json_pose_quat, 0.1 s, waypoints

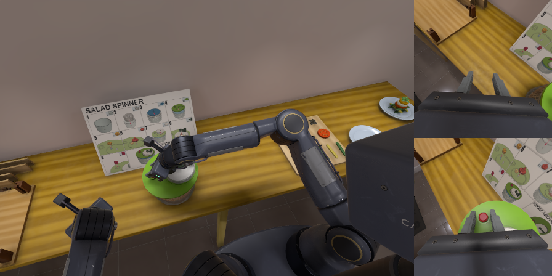R 449 314 167, 32 56 -77, 86 -50 0, 32. L 327 516 185, 49 41 -76, 64 -77 0, 45. Base. Camera -1 212 840, 62 -15 -77, -26 -97 -2
{"right": {"position": [0.449, 0.314, 0.167], "rotation": [0.171, -0.815, -0.469, -0.296], "gripper": 0.032}, "left": {"position": [0.327, 0.516, 0.185], "rotation": [0.117, -0.882, -0.322, -0.323], "gripper": 0.045}, "base": [0.000, 0.000, 0.000]}

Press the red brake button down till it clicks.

{"right": {"position": [0.449, 0.314, 0.171], "rotation": [0.171, -0.814, -0.469, -0.299]}, "left": {"position": [0.326, 0.517, 0.185], "rotation": [0.119, -0.883, -0.319, -0.323]}}
